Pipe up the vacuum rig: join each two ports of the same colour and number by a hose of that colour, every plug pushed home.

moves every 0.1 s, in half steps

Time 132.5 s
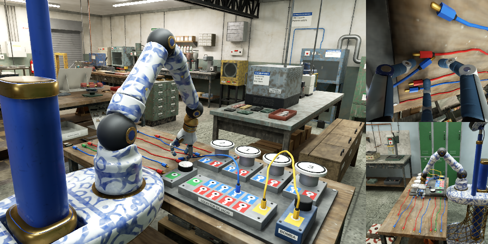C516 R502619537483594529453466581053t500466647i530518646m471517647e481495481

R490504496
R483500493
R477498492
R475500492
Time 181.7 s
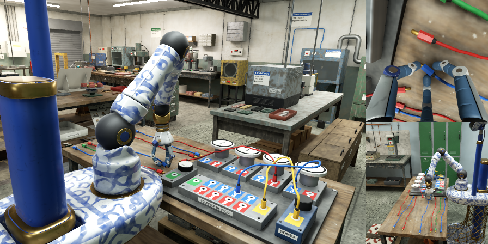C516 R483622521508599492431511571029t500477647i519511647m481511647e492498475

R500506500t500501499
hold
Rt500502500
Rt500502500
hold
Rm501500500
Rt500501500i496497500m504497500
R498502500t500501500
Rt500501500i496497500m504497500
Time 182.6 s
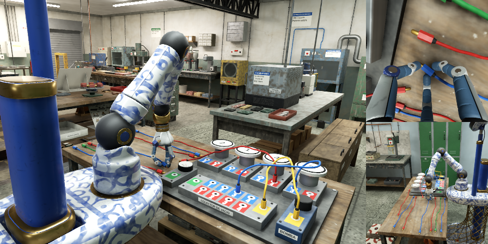C516 R483622521508599492431511571025t500477647i517510647m483509647e492498475

Rt500501500i495498500m505498500
Ri495498500m505498500
Ri499500500m503499500
R500502500t500504498i496498497m504498497
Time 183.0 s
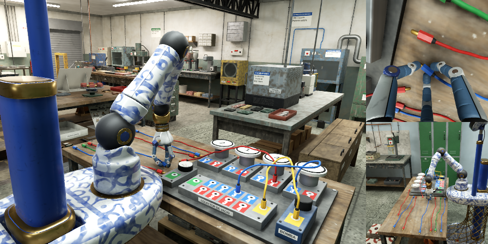C516 R483622521508599492431511571022t500477647i515508647m486508647e492498475

hold
R500502502493500493500
R497500504481500483500t500504499
R493498505470500471500i496497499
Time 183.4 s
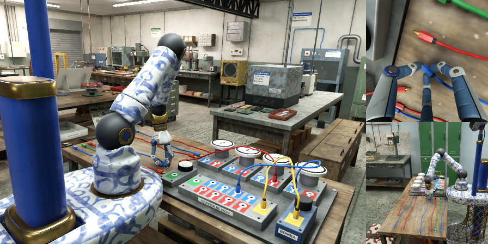C516 R483622521516597483432524570019t500479646i514508646m486507646e489499479

R493496507463500464500
R493498507458498459500m504498499
R493500507456500456500i495498498
R493500507460500459500m504499499
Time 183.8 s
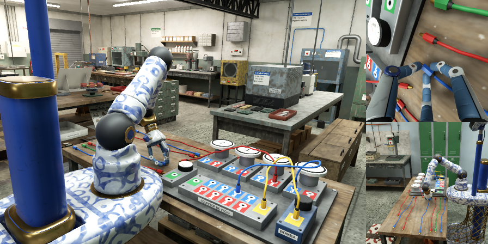C516 R482621522542580456445560557019t500479646i514507647m487507646e478510496

R493500505465500466500
R496500501478500476500i495499498
R498500500490498488500
Ri496499498
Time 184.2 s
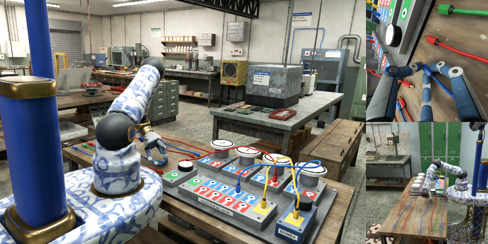C516 R481621522552566446454575547017t500480646i514507646m487507646e471519505

hold
hold
R500498500t500503499i494497497m507497497
R500496500t500504498i492496496m508496496
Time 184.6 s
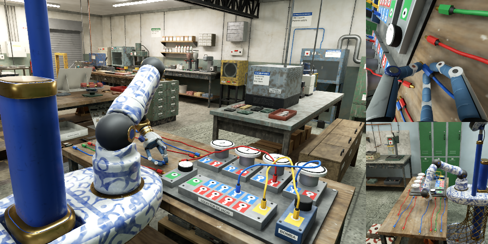C516 R481621522553566447454575547016t500481645i513506646m487506646e470519505

R500490500
R500484500t500504498i490496495m510496495e507492493
R500478498t500505498i488496494m512496494
R502474498i487495493m513495493
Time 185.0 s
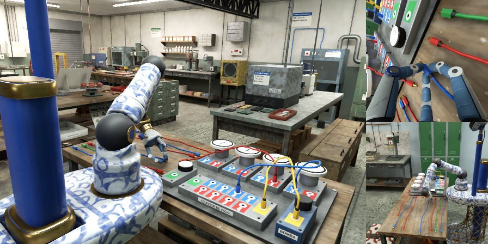C516 R481617522553566447453575547013t500484644i513505645m488505646e471518504

R500480500
R500490500
Ri487496494m513496494
R500500500
hold
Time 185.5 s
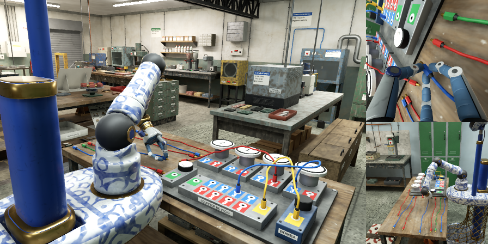C516 R482615522553566447454575547013t500484644i512505645m488505645e471516503

R502494498t500508496i482493489m518493489
R507484497t500509496i481493489m520493488
R516472488502502500500t500509496i480493488
R528458478502504502500
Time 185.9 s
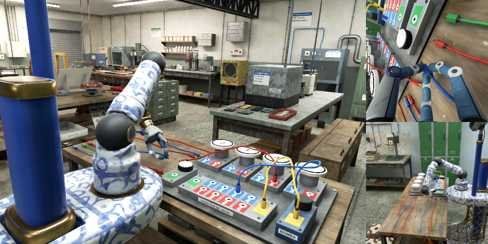C516 R483612521552567447454575548011t500485644i512505645m488505645e472513501

R544446467507510507500
R560438457516518511500m520493488
R571438451524526516500t500510495i477492486m523491485
R575440449532528517500t500512494i475490483m525490483
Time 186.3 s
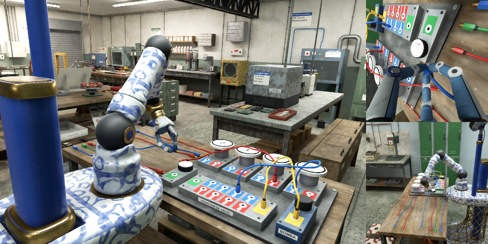C516 R494601513540576449455565561011t500485643i512505645m488505645e479498485

R576444454536530518500t500514493i473489481m528489480
R574448457538530518500t500510495i476491485m525491484
R573454461540532517500t500506497i480493488m520493488
R573458463540532515500
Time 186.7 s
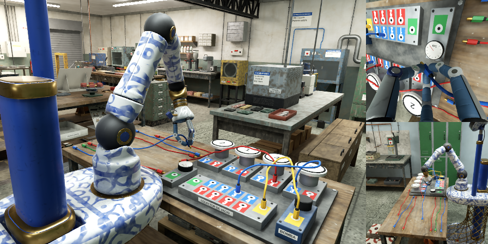C516 R509590504520592466464539585010t500486643i512505645m489505645e481485461

R572460467540532515500i479494488
R572462471540532515500
R573464473540534513500m521493488
R575468476541536511500
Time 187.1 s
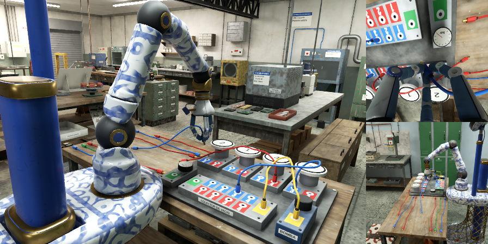C516 R524583498505600492484509598011t500486644i512505645m489505645e478480447

R575470478539536506500
R576472480538538504500
R578476480538540504500m521494487
R580480483536542502500
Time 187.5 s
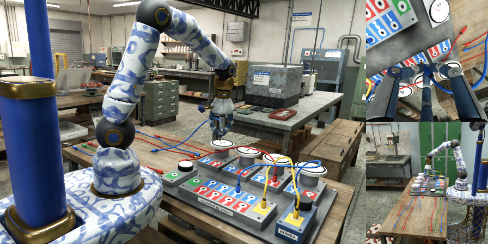C516 R540577494502598519512481597011t500486643i512505645m489506645e479479440

R582488485533542497500t500507497i477494487m523493486
R583494485529544495500t500509496i474492484m525491484e525506474
R582508483528546492500t500512494i472491481m527490481
R580526479526546488500t500512493i471490479m528489479
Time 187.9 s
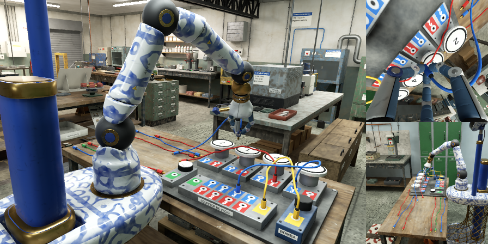C516 R558575491514591538540460582010t500486643i512506645m489506645e484481435

R571546477523546485500
R561564472519546481500t500511494
R548578465517542481500
R535588461515538480500
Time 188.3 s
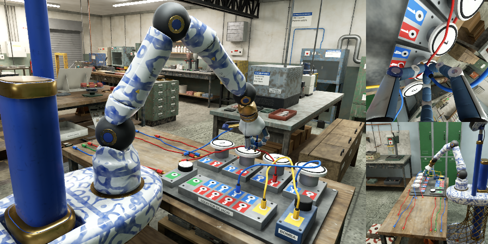C516 R572588485538582542557443559010t500487643i511506645m489505645e492484430

R524586467511530484500
R516576478509520485500i471490479m529489479
R508556491506512491500
R504536499
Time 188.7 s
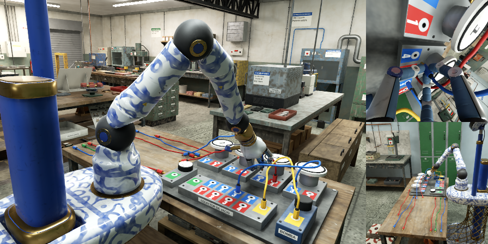C516 R577603479553575540560434545010t500487643i511506645m489505645e506496416

R499520504t500507497i473492483m526491483
Rt500504499i477495487m522494487
hold
hold
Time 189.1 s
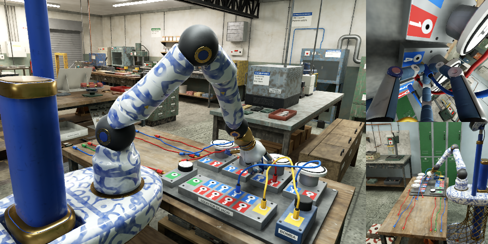C516 R577606480553575540560434545011t500486644i512506645m489505645e508498415

Rt500505497i477495486
hold
hold
Rt500504498i476495486
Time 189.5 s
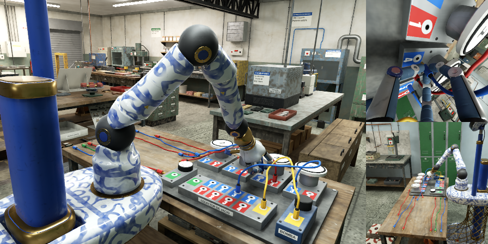C516 R577606480553575540560434545010t500486644i512506645m489505645e508498415

hold
hold
hold
R500502500499500504500
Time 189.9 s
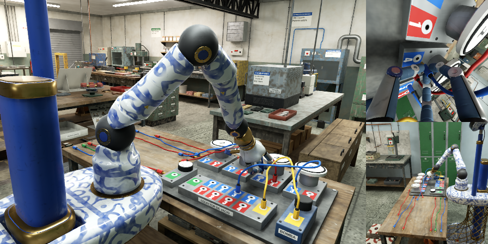C516 R577606480553575540560434545011t500485644i512506645m489505645e508498415

R500504500496500510500
R500508500494500513500
R502506502491500515500t500505497i475494484m524494485
R502506500494500511500t500504498i476495485m523494486
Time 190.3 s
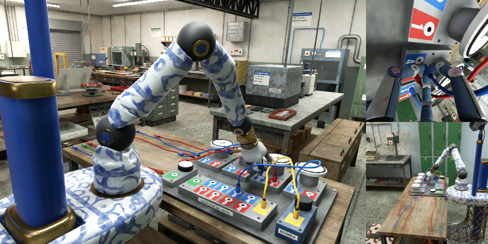C516 R577607480546580537565441547011t500485644i512506645m489505645e507495424

R502506500497500506500t500505498i475494484m524494485
R500512498497500504500t500504498i476495485m523494486
R500512500
R500510502
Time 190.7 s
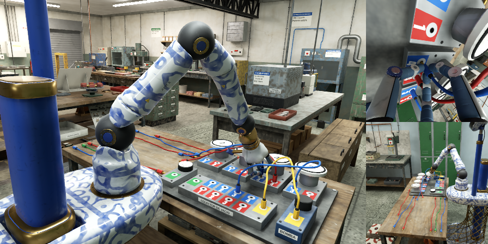C516 R577609480544583536567444548011t500485644i511506645m489505645e507495428

R500508500
Rt500503499
Rt500505498i473493483m526493484
Rt500508496i471492480m528491481
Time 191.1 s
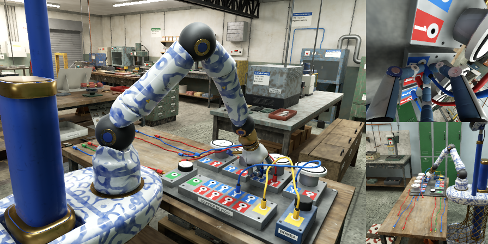C516 R577610480544582536567444548010t500485644i511506645m489506645e508495427

Rt500510495i469490477m530490478
R500504500500500502500t500513493i465488472m534487473
R500510502494500509500t500520488i460483461m540483462
R502514502487500516500t500521487i459483459m540482460
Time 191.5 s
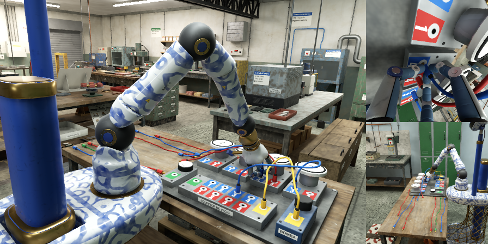C516 R577611480542584534568446549009t500488643i511506644m489506644e508495431

R501514504485500520500
R501514504483500519500m540482460
R502516502482500521500m540482462
R502520502482500521500t500524483i463478465m537478464
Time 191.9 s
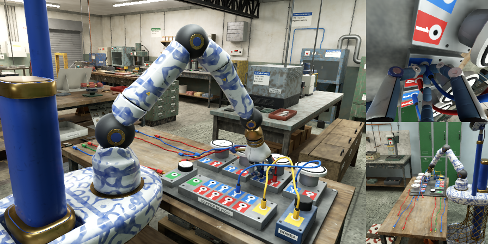C516 R578612480530592525574461554008t500489642i510507644m490506644e505495450

R500526500488500514500
R498528500
hold
R498528500
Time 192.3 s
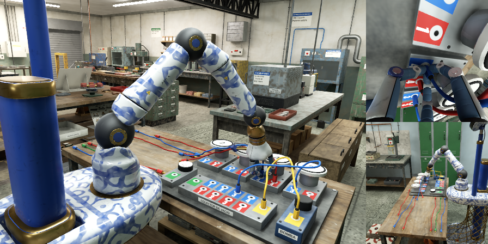C516 R578612480526594521576467556007t500490641i510507644m490507644e505497455

hold
hold
R498530500
R498534500
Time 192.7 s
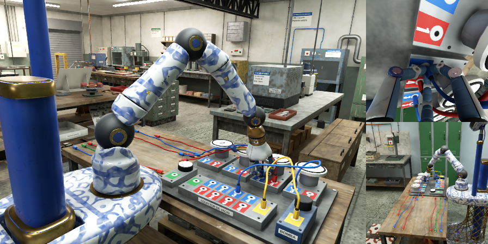C516 R578613480526594520576467556007t500490641i510507644m490507644e505497455

hold
R500528500
hold
hold
R498514500t500519487i466480469m534479469
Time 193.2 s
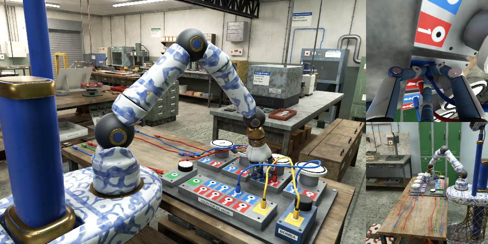C516 R577614480526594520576467556007t500491640i510507644m490507644e506497455

R496504497t500508496i480488486m519488486
R496500497t500493504i501500500m499500500
R496496497t500488505i509505502m491505502
R498494498t500487505i510505502m490505502
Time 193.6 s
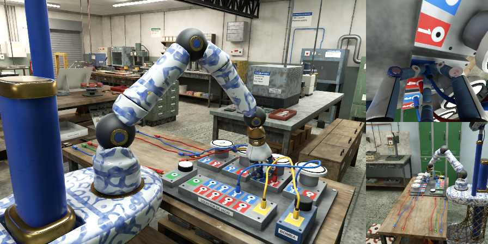C516 R577613480525595520576468556013t500487643i513508645m487508645e505497455

R498490498t500486505i509505502m490505502
R498484498t500488505i506504502m492504502
R494478497498500500500t500490504m494504501
R489472494494500497500t500495502i502501501m496503501
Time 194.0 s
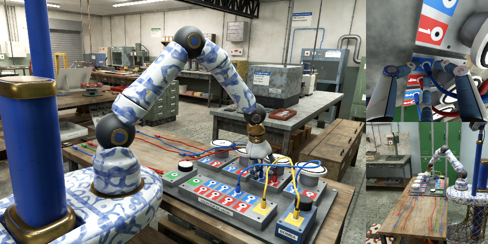C516 R576610479525595520577469556035t500473648i522513647m478512647e503495455

R481468491487502494500t500503499m498502501
R475472492481504491500t500505498i499500500m501500500
R470480495477504490500t500505498i498499499m504498499
R466488496475504490500i497498499
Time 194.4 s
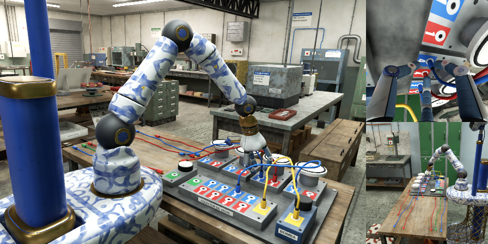C516 R572604477530595508576471558034t500476647i522513647m478513647e493490461

R464492498477504490500
R467494503483504493500
R477498504491502494500
R488500502i499500500
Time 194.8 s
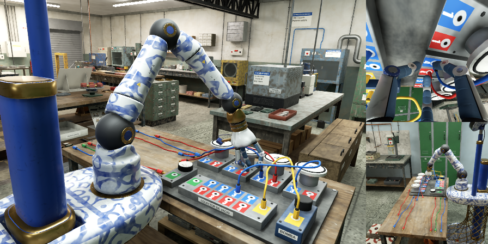C516 R565603477536593496575473560030t500477646i520511647m480512646e484489469

hold
hold
hold
hold
R498496500
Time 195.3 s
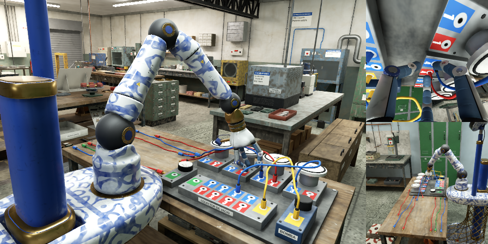C516 R565603477536593496575473560029t500477646i519511647m480512646e483489469

R496492501
R496488501
R498488502e489498504
R498488502
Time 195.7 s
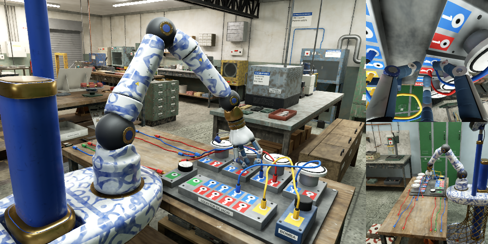C516 R564600478536593496575473560029t500477646i519511647m480512646e481488469

R496488501
R496488499
R496490499
R496490501
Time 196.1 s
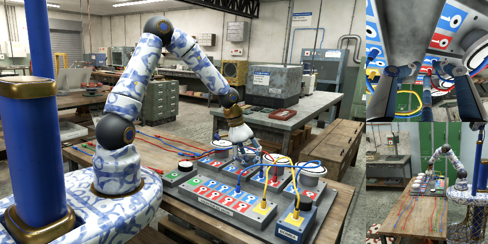C516 R563598478536593496575473560029t500477646i519511647m480512646e480487468

R496488501
R498488500
R498488500
R496488501
